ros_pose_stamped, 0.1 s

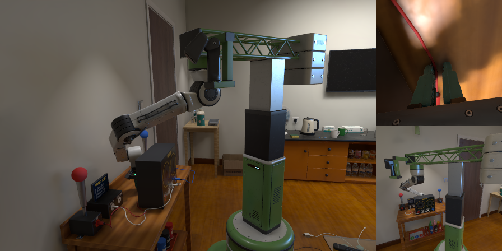R 532 -362 775, -10 -10 -99, 71 -70 0, 16. Base. Camera 940 788 1376, -54 -82 -20, -83 55 -3
pose: {position: {x: 0.5315, y: -0.3615, z: 0.7749}, orientation: {x: 0.920, y: 0.385, z: -0.063, w: 0.028}}
gripper: {position: 0.0159}
base: {forward: 0.0000, left: 0.0000, turn_left: 0.000}

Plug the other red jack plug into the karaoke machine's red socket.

pose: {position: {x: 0.5315, y: -0.3617, z: 0.7752}, orientation: {x: 0.921, y: 0.384, z: -0.064, w: 0.028}}
gripper: {position: 0.0002}
base: {forward: 0.0001, left: -0.0001, turn_left: 0.000}
